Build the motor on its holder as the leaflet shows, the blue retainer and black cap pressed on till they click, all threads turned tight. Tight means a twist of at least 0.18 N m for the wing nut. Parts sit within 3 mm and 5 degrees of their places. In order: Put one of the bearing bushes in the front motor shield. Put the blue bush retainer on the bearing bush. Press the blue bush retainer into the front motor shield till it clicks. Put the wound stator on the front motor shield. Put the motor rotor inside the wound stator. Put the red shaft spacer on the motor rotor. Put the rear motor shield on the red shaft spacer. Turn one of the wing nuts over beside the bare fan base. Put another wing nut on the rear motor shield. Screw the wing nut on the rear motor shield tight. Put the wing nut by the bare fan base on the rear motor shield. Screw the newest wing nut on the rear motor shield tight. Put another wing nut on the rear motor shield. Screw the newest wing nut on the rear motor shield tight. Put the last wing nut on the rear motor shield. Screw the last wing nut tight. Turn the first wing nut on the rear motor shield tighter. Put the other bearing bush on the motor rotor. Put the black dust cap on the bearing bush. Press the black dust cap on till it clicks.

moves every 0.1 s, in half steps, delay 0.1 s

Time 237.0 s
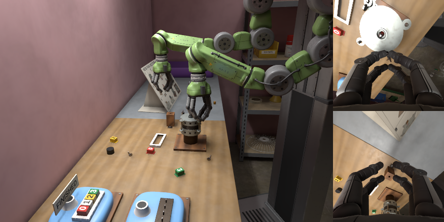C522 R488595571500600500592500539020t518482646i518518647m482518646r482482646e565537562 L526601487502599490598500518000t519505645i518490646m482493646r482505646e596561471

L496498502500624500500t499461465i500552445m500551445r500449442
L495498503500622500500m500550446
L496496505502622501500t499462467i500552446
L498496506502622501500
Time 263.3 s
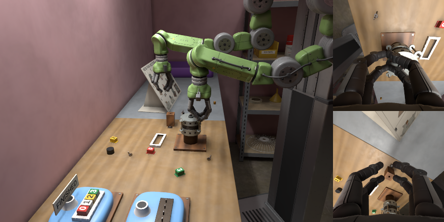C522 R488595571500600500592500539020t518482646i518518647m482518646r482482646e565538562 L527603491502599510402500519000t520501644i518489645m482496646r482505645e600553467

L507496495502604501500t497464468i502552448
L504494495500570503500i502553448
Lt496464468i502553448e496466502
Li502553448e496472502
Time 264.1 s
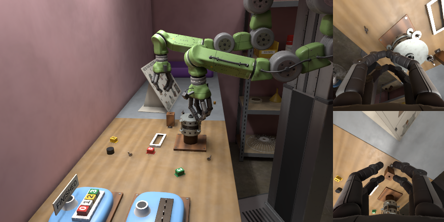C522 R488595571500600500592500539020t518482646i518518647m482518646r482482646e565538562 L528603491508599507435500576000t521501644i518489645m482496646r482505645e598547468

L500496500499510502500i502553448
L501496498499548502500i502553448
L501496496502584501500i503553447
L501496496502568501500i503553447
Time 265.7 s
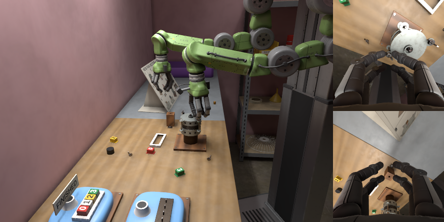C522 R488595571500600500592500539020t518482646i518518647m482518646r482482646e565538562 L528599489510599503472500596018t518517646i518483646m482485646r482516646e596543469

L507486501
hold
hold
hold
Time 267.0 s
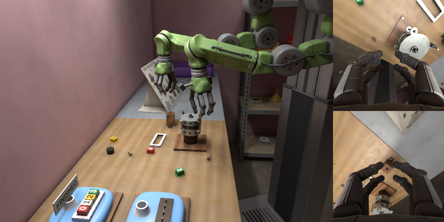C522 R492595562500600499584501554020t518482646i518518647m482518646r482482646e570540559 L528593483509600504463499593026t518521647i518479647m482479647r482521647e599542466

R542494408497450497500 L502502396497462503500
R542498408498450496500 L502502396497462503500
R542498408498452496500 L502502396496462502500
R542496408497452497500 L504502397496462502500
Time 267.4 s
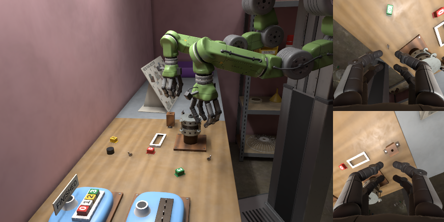C522 R502594541502600499557500582020t518482646i518518647m482518646r482482646e576540554 L529594458505600505437499578026t518521647i518479647m482479647r482521647e602544460

R541496409497450497500 L503502399496462502500
R544496409498450496500 L501500398496462502500
R542496408498450496500 L501500398496462502500
R542496408498452496500 L501500398495462503500e484496472
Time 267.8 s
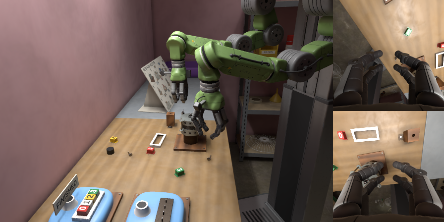C522 R510594522504600499524500597020t518482646i518518647m482518646r482482646e579539550 L529595437503600504418500557026t518521647i518479647m482479647r482521647e601545455

R541496409498452496500 L503502399496462502500
R542498411498452496500 L503500399496462502500
R541498409498450499500 L503502404494464501500
R542496408498450499500 L502500416494468501500
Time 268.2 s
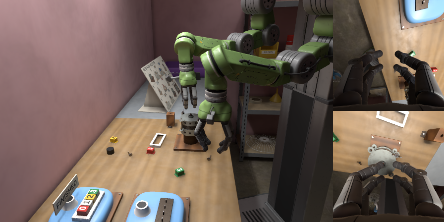C522 R519593502507600501489500599020t518482646i518518647m482518646r482482646e579537544 L529595415500600503405499532026t518521647i518479647m482479647r482521647e597544448

R544496409500452497500 L502500437496476502500
R542500411498452496500 L503498458496484502500
R540512414500452497500 L504498480497492500500
R536526421500456497500
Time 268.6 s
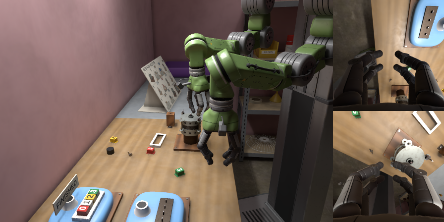C522 R528593483508600504454500589020t518482646i518518647m482518646r482482646e577535535 L529596401500600501401500514026t518521647i518479647m482479647r482521647e594544443

R529542439500466497500
R523554457498476499500
R514564473497484500500
R508570484497490500500
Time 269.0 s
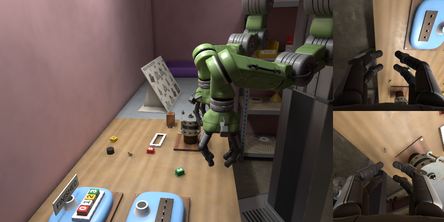C522 R534601469508599508433500574020t518482646i518518647m482518646r482482646e575537526 L530595400500600500401500513026t518521647i518479647m482479647r482521647e593544442

R504574493497494500500
R504574498
R502564501
R500550503
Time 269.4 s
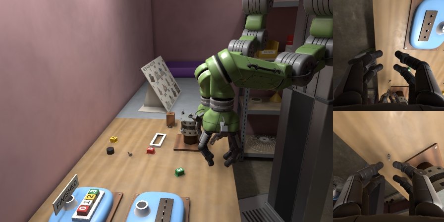C522 R535617466508599508428500570020t518482646i518518647m482518646r482482646e575543523 L530595400500600500401500513026t518521647i518479647m482479647r482521647e593544442

R500528503
R502510504
hold
hold
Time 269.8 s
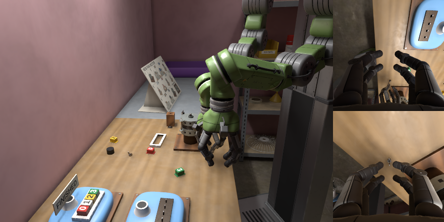C522 R535624466508599507429500570020t518482646i518518647m482518646r482482646e575546523 L530595400500600500401500513026t518521647i518479647m482479647r482521647e593544442

Re500528500
Re500530500
L499498504
L499498507
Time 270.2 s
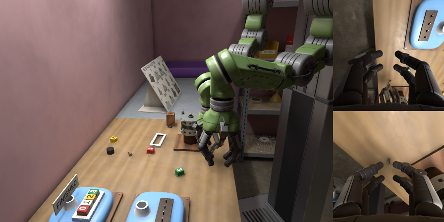C522 R535623466508599507429500570020t518482646i518518647m482518646r482482646e575547523 L530595400500600500401500513026t518521647i518479647m482479647r482521647e593544442

hold
Re498522499
Re498522499
Re500518500 Le498498499
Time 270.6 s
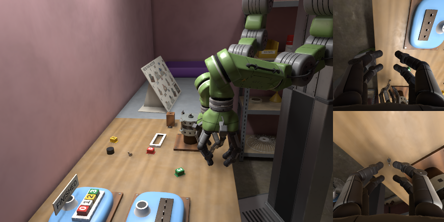C522 R535624466508599507429500570020t518482646i518518647m482518646r482482646e575547523 L529595400500600500401500513026t518521647i518479647m482479647r482521647e593544443

hold
hold
R500512503500498500500
R502528504502496501500
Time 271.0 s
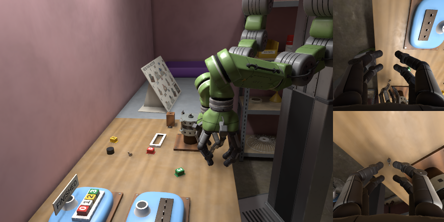C522 R535623466508599507429500570020t518482646i518518647m482518646r482482646e575550524 L529595400500600500401500513026t518521647i518479647m482479647r482521647e593544443

R502538504502494501500
R500540503500494500500
R500536503498494499500
R501528506
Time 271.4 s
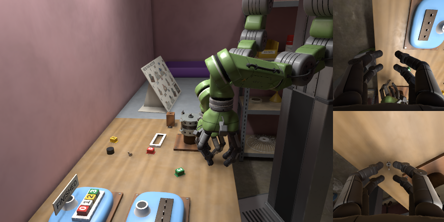C522 R535631466507599508426500567020t518482646i518518647m482518646r482482646e574551522 L529595400500600500401500513026t518521647i518479647m482479647r482521647e593544443

R502514504499498502500
hold
hold
hold
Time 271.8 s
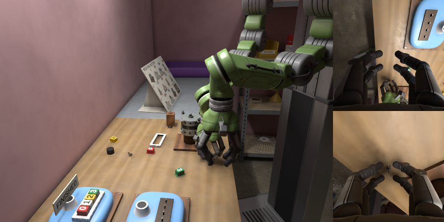C522 R535635466507599508425500566020t518482646i518518647m482518646r482482646e574553522 L529595400500600500401500513026t518521647i518479647m482479647r482521647e593544443

hold
hold
R500500503
hold
R500498503
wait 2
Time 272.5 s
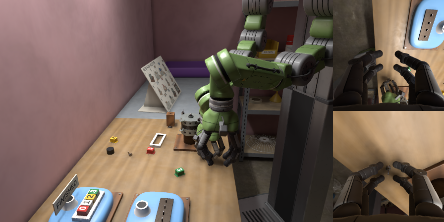C522 R535635466507599508425500566020t518482646i518518647m482518646r482482646e574553522 L529595400500600500401500513026t518521647i518479647m482479647r482521647e593544443

Rt500502500i500497500m500498500r500502500 Lt500497500i500503500m500503500r500497500
Rt500504500i500495500m500496500r500504500 Lt500493498i500508498m500510497r500491497
Rt500504500i500495500 Lt500498500i500502500m500502500r500498500
Rt500504500i500495500m500496500r500504500
Rt500504500i500495500m500496500r500504500 Lt500501501i500498501r500503501
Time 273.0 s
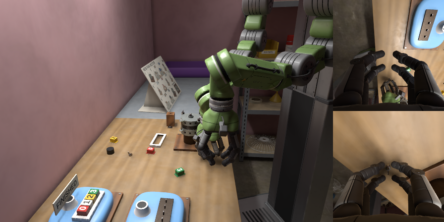C522 R535635466507599508425500566012t518486646i518513647m482515646r482485646e574553522 L529595400500600500401500513018t518517646i518484646m482485646r482516646e593544443

Rt500504500i500495500m500496500r500504500
Rt500504500i500495500m500496500r500504500
Rt500504500i500495500m500496500r500504500
Rt500504500i500496500m500496500r500504500
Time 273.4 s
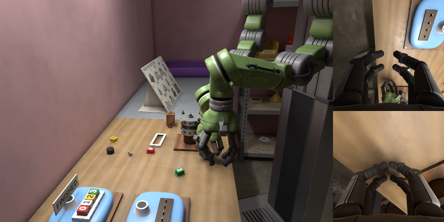C522 R535635466507599508425500566002t518490646i518508647m482510646r482490646e574553522 L529595400500600500401500513020t518518647i518482647m482482647r482518647e593544443

Rt500499500i500499499m500496500r500504500
Rt500499500m500496500r500504500
Rt500518491i500473485m500477487r500523487
R500496503t500535477i500455464m500458465r500543465
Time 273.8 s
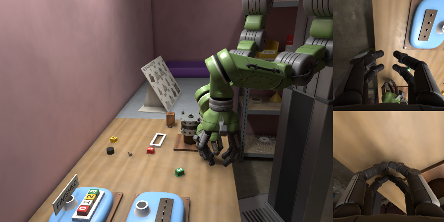C522 R535635466507599508425500566001t518490647i518507646m482507647r482493647e574553522 L529595400500600500401500513020t518518647i518482647m482482647r482518647e593544443

R500478503t500543463i500447442m500449443r500551443
R502456501502500501500m500450445
R503434503m500451446r500550445
R503418503502500501500t501540465r500549446
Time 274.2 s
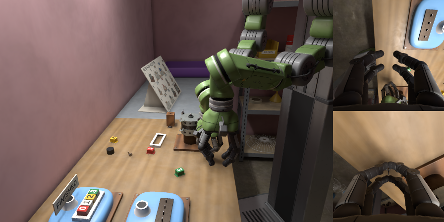C522 R535630466507599508425499566000t518494645i518505645m482504644r482496645e575552523 L529595400500600500401500513020t518518647i518482647m482482647r482518647e593544443

R500410503502498501500t501540466m500451447
R498410506
R490414515503496500500
R480420525504494501500
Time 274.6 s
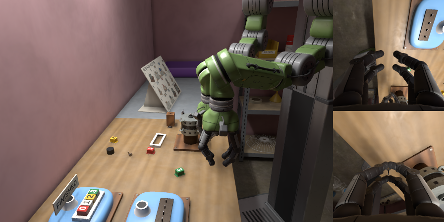C522 R534611467505599509424498565000t518494645i518505645m482504644r482496645e576546524 L529595400500600500401500513020t518518647i518482647m482482647r482518647e593544443

R463428542503490503500
R448440561502486501500
R435460576503480500500
R427478583503478500500
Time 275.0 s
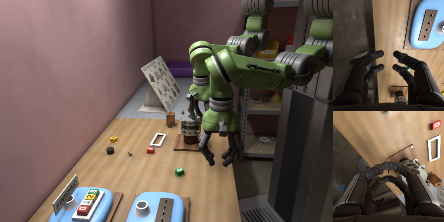C522 R525597476503599510419497559000t518494645i518505645m482504644r482496645e575539528 L529595400500600500401500513020t518518647i518482647m482482647r482518647e593544443

R428488581503480503500
R437494570502482504500
R456508547502486504500
R478520526
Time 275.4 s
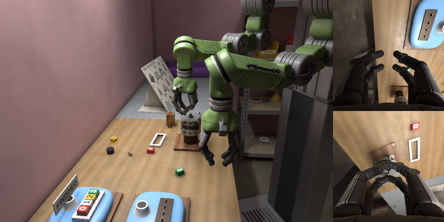C522 R511595492500599511412495546000t518494645i518505645m482504644r482496644e571536533 L529595400500600500401500513020t518518647i518482647m482482647r482518647e593544443

R494518511502498501500
hold
hold
hold
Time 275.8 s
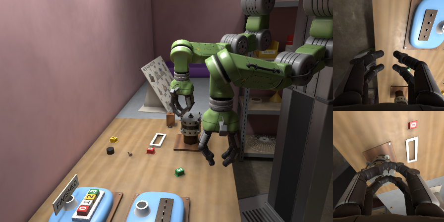C522 R509598493500599512411494545000t518494645i518505645m482504644r482496644e570537534 L529595400500600500401500513020t518518647i518482647m482482647r482518647e593544443

R502506501
R502514501
R502520501499500502500
R502518501
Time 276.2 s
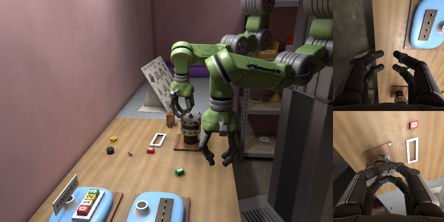C522 R509600493500599512411494545000t518494645i518505645m482504644r482496644e570538534 L529595400500600500401500513020t518518647i518482647m482482647r482518647e593544443

hold
hold
hold
R502500501500548500500
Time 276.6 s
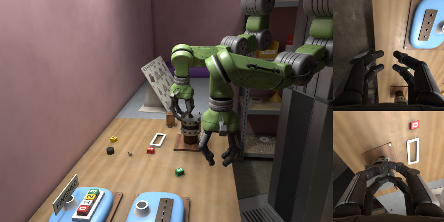C522 R509602493499599512411494545000t519494645i518505646m482504644r482496644e570540534 L529595400500600500401500513020t518518647i518482647m482482647r482518647e593544443

R501500498500598500500
R501500498500622500500
R501500498500622500500
R500500497500622500500
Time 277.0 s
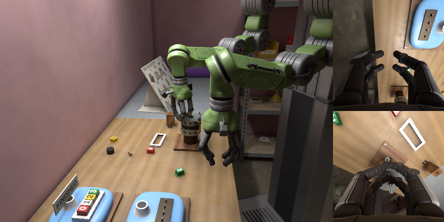C522 R509602493506599511448494585000t518494645i518505646m482504644r482496644e567541533 L529595400500600500401500513020t518518647i518482647m482482647r482518647e593544443

R498500499500622500500
R498500499500622500500
R497500500500624500500
R497500500500624500500
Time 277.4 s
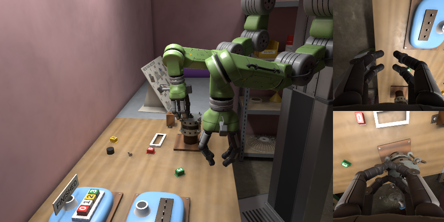C522 R509602491512599501542494590000t518494645i518505646m482504644r482496644e565546534 L529595400500600500401500513020t518518647i518482647m482482647r482518647e593544443

R497500503500622500500
R497500503500622500500
R497500503500622500500
R498500506500624500500
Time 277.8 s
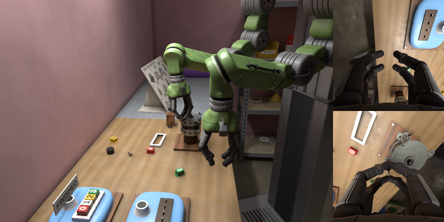C522 R508602491510599492593494535000t518494645i518505646m482504644r482496644e567553537 L529595400500600500401500513020t518518647i518482647m482482647r482518647e593544443

R498500506500624500500e518520512
R498500506501624498500
R501500506500622500500
R501500506500622500500
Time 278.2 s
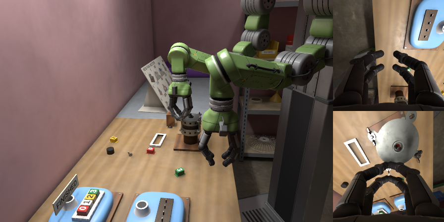C522 R507602491499599488580493441000t518494645i518505646m482504644r482496644e571558539 L529595400500600500401500513020t518518647i518482647m482482647r482518647e593543443

R502500507500622500500
R502500507500624500500
R503500505500624500500
R503500505500622500500
